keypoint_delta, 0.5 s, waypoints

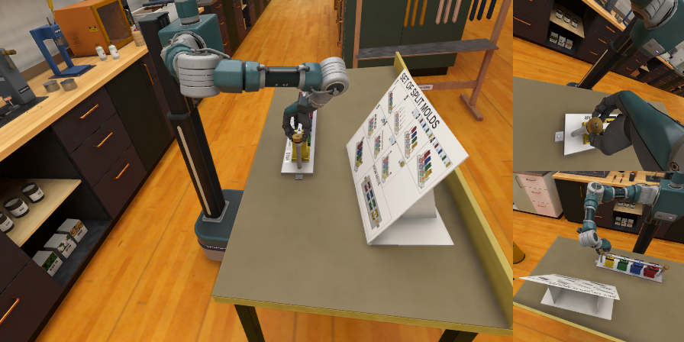R 56 493 759, 0 100 0, -74 0 67, 24, tips 14 27 124, 24 67 125, 6 66 124, -10 41 63, -21 39 57. Base. Camera 1481, -9 62 78, 99 14 0

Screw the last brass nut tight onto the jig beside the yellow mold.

R499500500459499503543499499t504516495i498491498m500493498r500501495l500501496 B500499500
